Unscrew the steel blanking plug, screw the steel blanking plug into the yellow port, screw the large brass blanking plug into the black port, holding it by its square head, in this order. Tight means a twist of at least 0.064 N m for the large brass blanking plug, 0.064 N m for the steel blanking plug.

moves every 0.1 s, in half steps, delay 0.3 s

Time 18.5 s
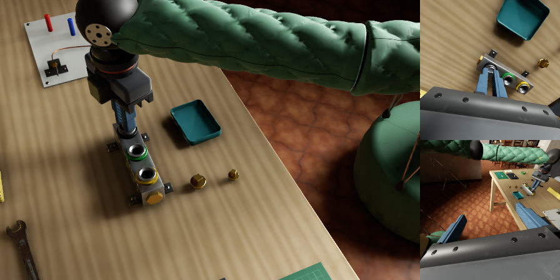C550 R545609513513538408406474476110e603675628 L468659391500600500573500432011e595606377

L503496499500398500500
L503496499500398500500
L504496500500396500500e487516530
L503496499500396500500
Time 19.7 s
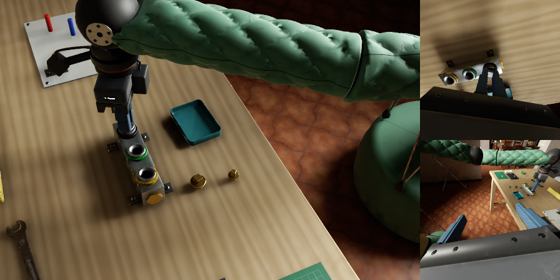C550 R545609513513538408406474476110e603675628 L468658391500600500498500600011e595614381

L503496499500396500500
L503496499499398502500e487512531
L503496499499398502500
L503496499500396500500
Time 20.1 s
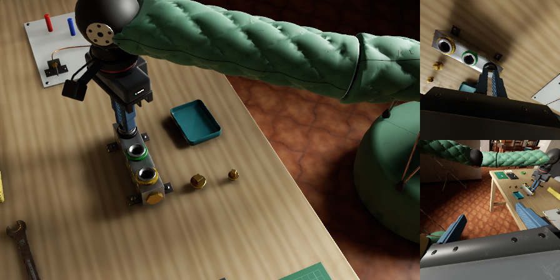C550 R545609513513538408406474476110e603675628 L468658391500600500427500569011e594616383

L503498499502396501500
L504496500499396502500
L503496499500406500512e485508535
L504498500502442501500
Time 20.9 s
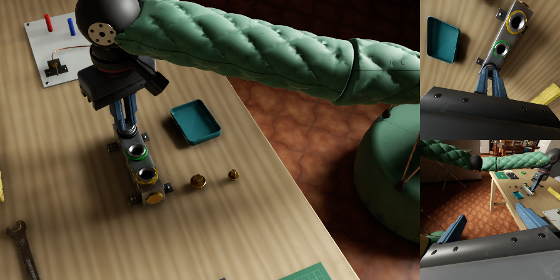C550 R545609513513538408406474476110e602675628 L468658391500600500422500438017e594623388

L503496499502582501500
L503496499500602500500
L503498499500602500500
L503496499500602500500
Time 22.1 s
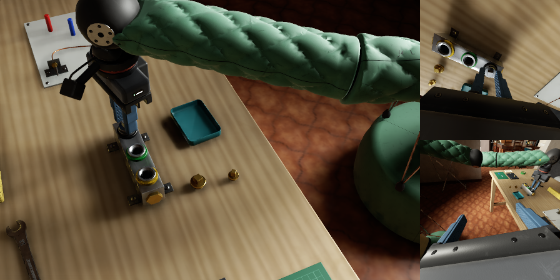C550 R545609513513538408406474476110e603675628 L468658391500600500447500585023e595615382

L503496499502604501500
L504496497500600500500
L503496499500602500500
L503496499500604500500
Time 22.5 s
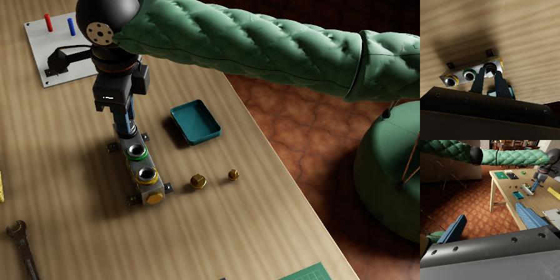C550 R545609513513538408406474476110e602675628 L468659391500600499514501599023e595613380

L503496499500606500500e486490520
L504496500500604500500
L504498502501604498500
L503496499500602500500
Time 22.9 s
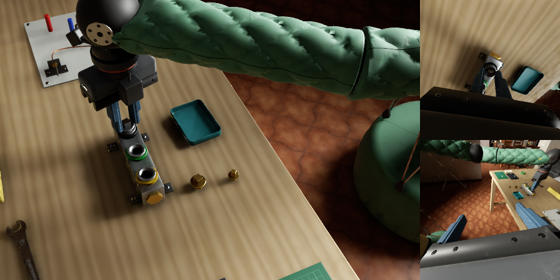C550 R545609513513538408406474476110e602675628 L468658391500600499585500553023e595609379

L503496499502602501500
L504496497500604500500
L503496499500598500500e484498523
L503496499500560500500
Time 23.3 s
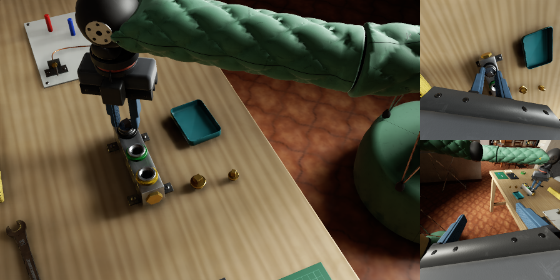C550 R545609513513538408406474476110e603675628 L468658391500600499597500478023e595607378

hold
hold
L503496499500500500477
hold
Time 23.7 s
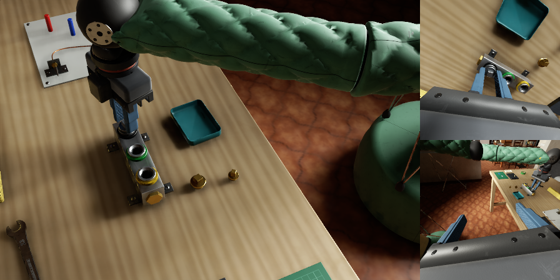C550 R545609513513538408406474476110e603675628 L468658391500600500564500423023e595606377

hold
L504498500
hold
hold
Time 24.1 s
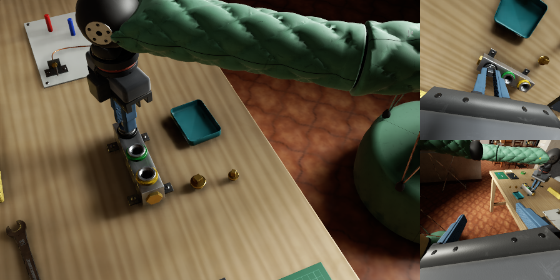C550 R545609513513538408406474476110e603675628 L468658391500600499563500422012e595606377

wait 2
L504498500502456501500
L504498500502412501500
L504498500500398500500
L504498500500398500500
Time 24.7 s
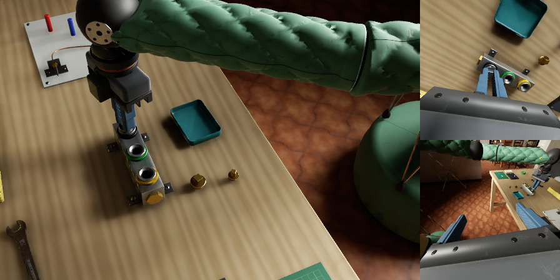C550 R545609513513538408406474476110e603675628 L468658391500600499563500422011e595606377

L504498500502394501500
L504498500502396501500
L504498500500396500500
L504498500500396500500e484516532
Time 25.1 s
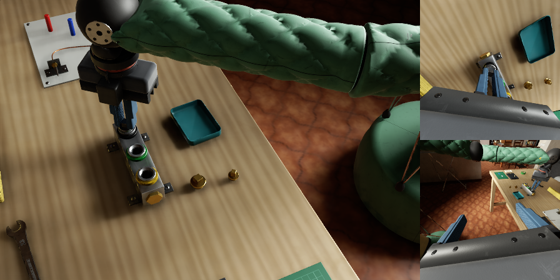C550 R545609513513538408406474476110e603675628 L468658391500600499598500483011e595607378

L503498499502398501500
L503498499500398500500
L503498499500396500500
L503498499500398500500
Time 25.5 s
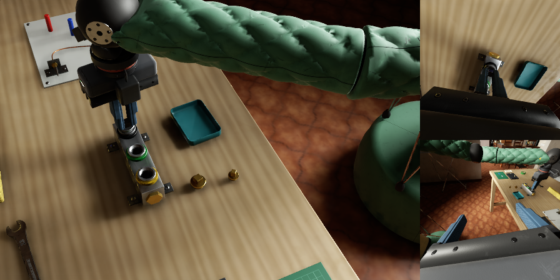C550 R545609513513538408406474476110e603675628 L468658391500600500582500558011e595610379

L503498499500398500500
L503498499499396502500e487514530
L503498499499398502500
L503498499500396500500
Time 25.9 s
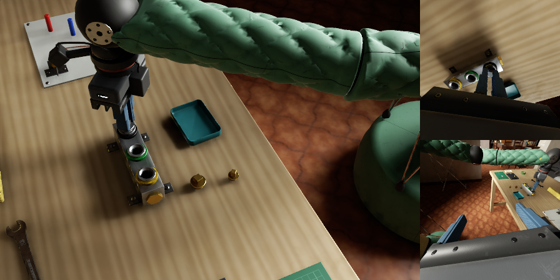C550 R545609513513538408406474476110e603675628 L468658391500600500517500598011e595612381

L503498499500398500500
L503498499499396502500
L503498499499398502500e487514531
L503498499500398500500
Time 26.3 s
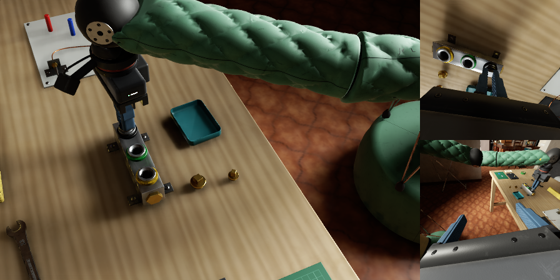C550 R545609513513538408406474476110e603675628 L468658391500600500442500582011e595615383

L503498499502398501500
L503498499499398502500
L503498499500398500500
L503498499500402500512e487508536
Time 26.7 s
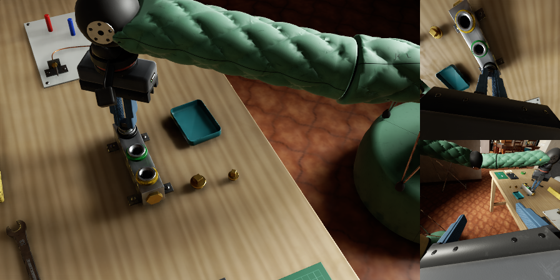C550 R545609513513538408406474476110e602675628 L468658391500600500401500517011e594619385

L503498499500440500500
hold
L504496500500498500500
L504496500500506500500
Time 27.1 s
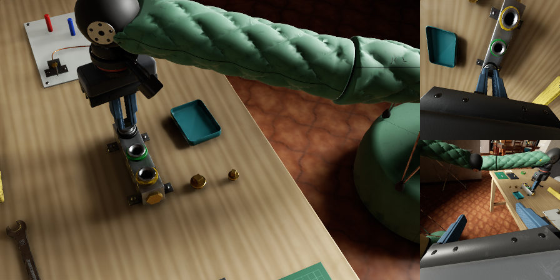C550 R545609513513538408406474476110e602675628 L468658391500600500417500444011e594622388

L503496499502544501500
L503496499502584501500
L504496497500600500500
L503498499500600500500
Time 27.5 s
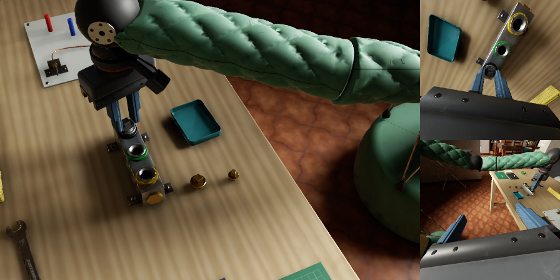C550 R545609513513538408406474476110e603675628 L468658391500600500421500438023e594622389

L503496499502602501500
L503496499502604501500e491484509
L503496499500604500500
L504498500500606500500
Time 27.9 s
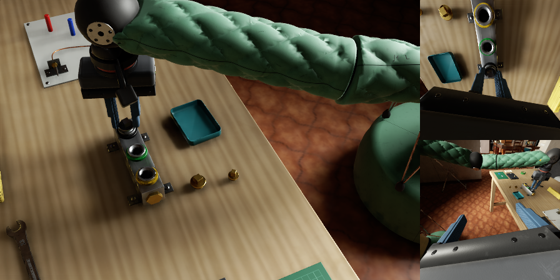C550 R545609513513538408406474476110e603675628 L468658391500600500400500502023e594619385

L503496499502604501500
L503496499502602501500
L504496500500602500500
L503496499500602500500e490486515
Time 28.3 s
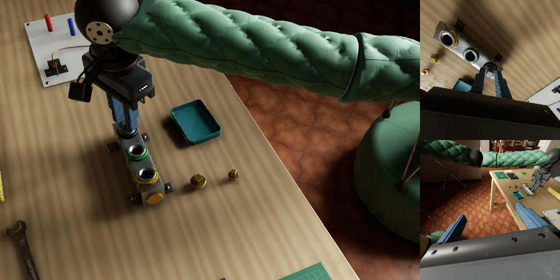C550 R545609513513538408406474476110e602675628 L468658391501600500432501573023e594616383

L503496499502602501500
L503496499502604501500
L504496497500602500500
L503496499500604500500
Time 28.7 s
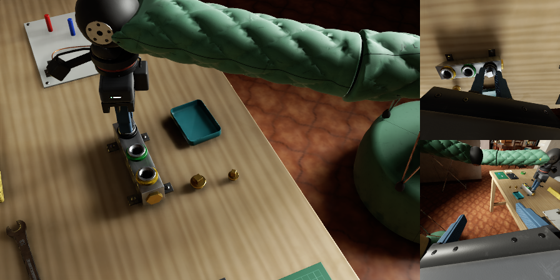C550 R545609513513538408406474476110e603675628 L468658391500600499503501600023e595613381

L503496499500602500500
L503496499502602501500e487492518
L504496500502604501500
L504498500500604500500
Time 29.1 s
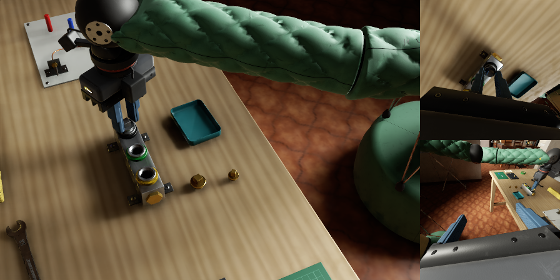C550 R545609513513538408406474476110e603675628 L468658391500600500573500568023e595609379

L503496499500602500500
L503498499500602500500
L504496497500602500500
L503496499500596500500e484498523
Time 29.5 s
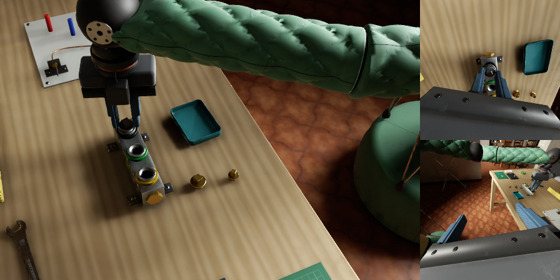C550 R545609513513538408406474476110e603675628 L468658391500600500600500496023e595607378

L503496499500560500500
hold
hold
L503498499500500500477
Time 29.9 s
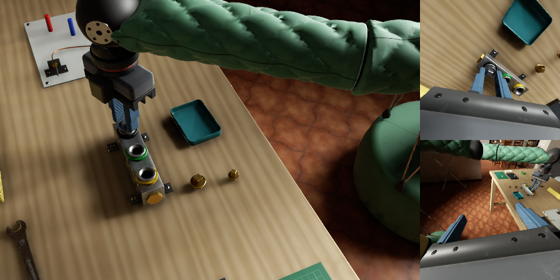C550 R545609513513538408406474476110e603675628 L468658391500600500570500428023e595605377

hold
L504496500
hold
hold
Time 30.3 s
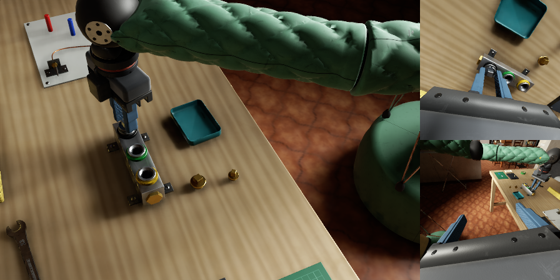C550 R545609513513538408406474476110e603675628 L468658391500600500563500422023e595605377

hold
L504496500500456500500
L504496500500412500500
L504496500502398501500
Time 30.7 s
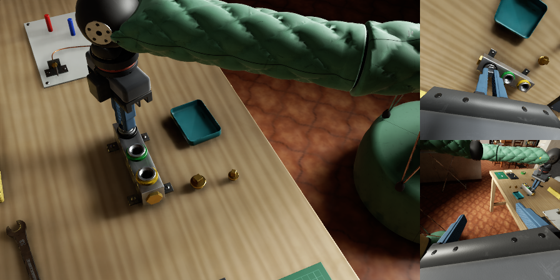C550 R545609513513538408406474476110e603675628 L468658391500600499563500422011e595605377

L504496500502398501500
L504496500500396500500
L504496500500396500500
L504496500500396500500e485514530
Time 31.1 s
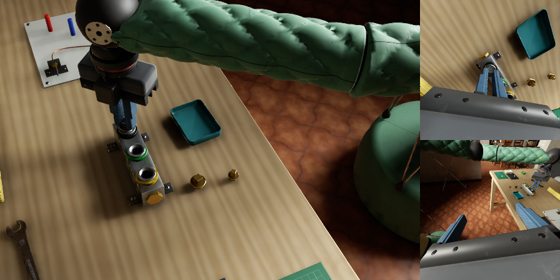C550 R545609513513538408406474476110e603675628 L468658391500600500593500464011e595606377

L504496500500394500500
L503496499500394500500
L503496499500396500500
L503496499499398502500
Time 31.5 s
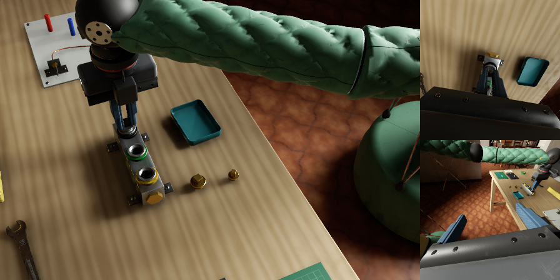C550 R545609513513538408406474476110e603675628 L468658391500600500592500540011e595609378

L503496499499398502500e485512530
L503496499500398500500
L503496499500398500500
L503496499499398502500
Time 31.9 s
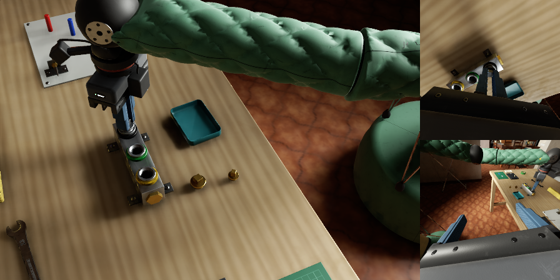C550 R545609513513538408406474476110e602675628 L468658391500600500526500596011e595611380

L503496499499394502500
L503496499500398500500e486512533
L503494499500398500500
L503494499499398502500
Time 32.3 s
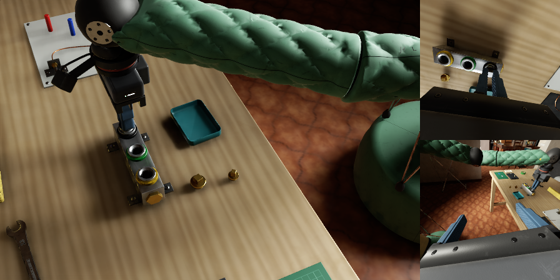C550 R545609513513538408406474476110e603675628 L468658391500600500450500587011e595614382

L503492499499398502500
L503492499500396500500
L503492499500396500500e485506535
L503490499499396502500e485510535
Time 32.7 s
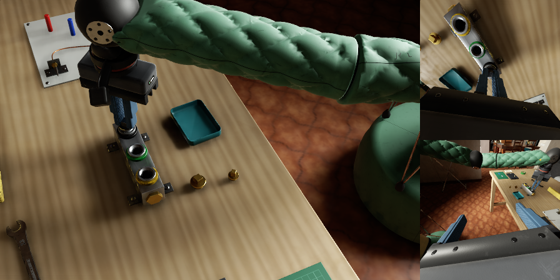C550 R545609513513538408406474476110e602675628 L468658391500600500404500526011e594618384

L503490499499406502500
L503490499502442501500
L504500500500478500500
L503502499500496500500
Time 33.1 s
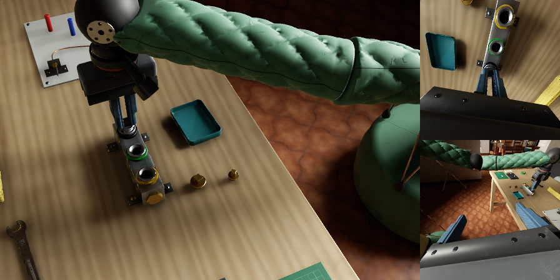C550 R545609513513538408406475476110e602675628 L468657391500600499413500451011e594621387

L503500499
L503494499
L504486500
L506476496
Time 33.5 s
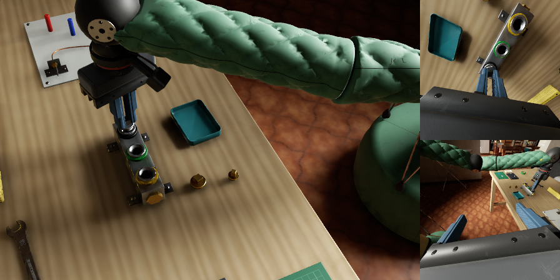C550 R545609513513538408406474476110e602675628 L468657391500600500423500436011e594622388

L513470479
L520470461
L527480442
L531492433
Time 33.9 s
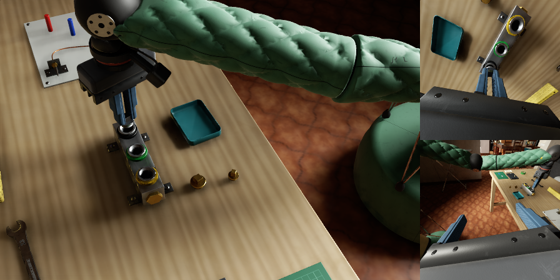C550 R545609513513538408406474476110e602675628 L468654390500600500423500436011e594621387

L533498425
L533500429
L526508448
L517516466
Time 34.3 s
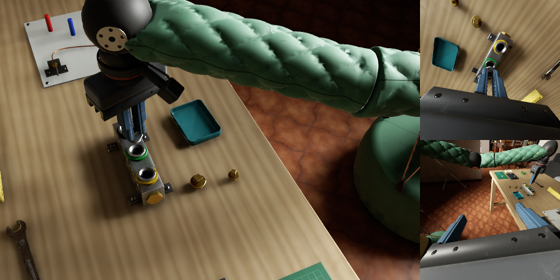C550 R545609513513538408406474476110e602675628 L473651379500600500423500436011e598621380

L509514487
L504510496
hold
hold
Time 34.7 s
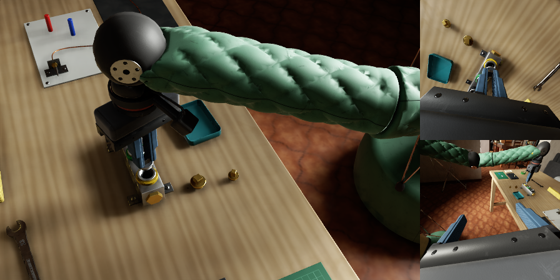C550 R545609513513538408406474476110e602675628 L478653368500600500423500436011e603622374

hold
L503498499
hold
L504504502
L504510502
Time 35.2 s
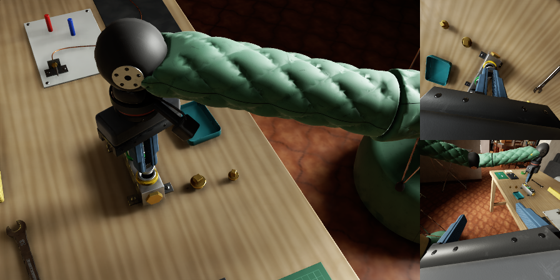C550 R545609513513538408406474476110e602675628 L478655367500600500423500436011e604622373

L502510501
L502506501500508500500
L504502500500542500500e486494515
L504500500500580500500
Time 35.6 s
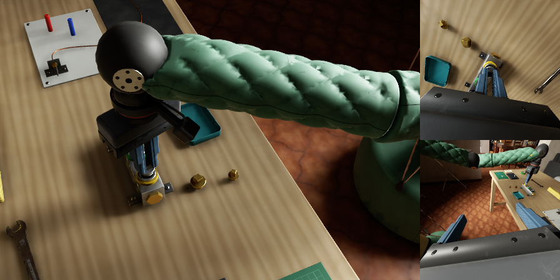C550 R545609513513538408406474476110e602675628 L478656367500600500423500436011e604623373

L504500500500598500500
L504500500500600500500
L504500500500602500500
L504500500500598500500
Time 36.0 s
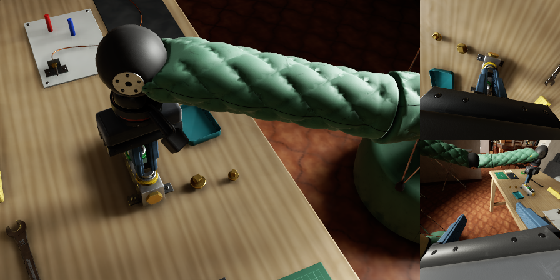C550 R545609513513538408406474476110e603675628 L478658367500600500411500455011e604622373

L504500500500572500500
L504500500500546500500
L504500500500536500500
L504500500500534500500e484500519
